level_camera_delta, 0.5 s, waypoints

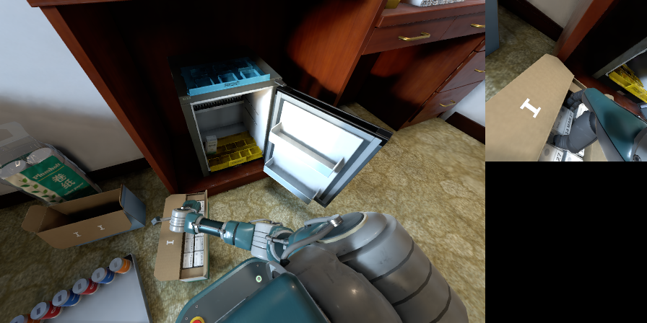R -244 816 304, 1 100 -7, -11 7 99, 48, tips 15 12 125, 23 75 125, 6 76 125, -10 40 59, -21 39 53. Base. Head -32 52. Camera 939, 0 79 61, 100 0 0

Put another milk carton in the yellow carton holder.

R500471498514500502486t501522496i499489498m499490497r499502497l500502498 B500500500 E501500
